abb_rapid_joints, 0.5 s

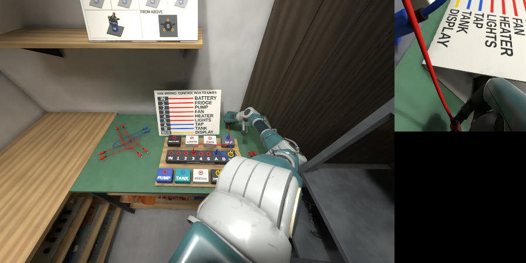R joints -25 51 38 58 94 -43 -101, 308 -730 850, 18 -48 -86, 94 35 0, 0, tips 14 36 124, 16 57 125, 6 44 68, -10 40 59, -21 40 54. Torso joints 802. Base. Head -54 49. Camera 97 -70 1520, 39 -52 -76, -80 -59 0
MoveAbsJ [-24.7,50.6,37.9,58.4,94.1,-43.0,-100.7], vmax, fine, tool0;
g_MoveTo 0.0;
Set_thumb [14.0,36.1,123.8];
Set_index [16.0,56.6,125.1];
Set_middle [6.2,43.7,67.6];
Set_ring [-10.0,40.0,59.4];
Set_little [-21.3,39.6,53.9];
Set_torso [801.8];
Set_base [0.0,0.0,0.0];
Set_head [-53.6,49.1];

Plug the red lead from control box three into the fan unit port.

MoveAbsJ [-33.8,53.7,41.4,65.5,92.4,-42.4,-85.1], vmax, fine, tool0;
Set_thumb [19.0,61.1,112.8];
Set_index [21.0,32.6,114.1];
Set_middle [6.3,44.8,63.3];
Set_ring [-10.0,41.7,56.1];
Set_little [-21.7,41.5,50.8];
Set_torso [803.1];
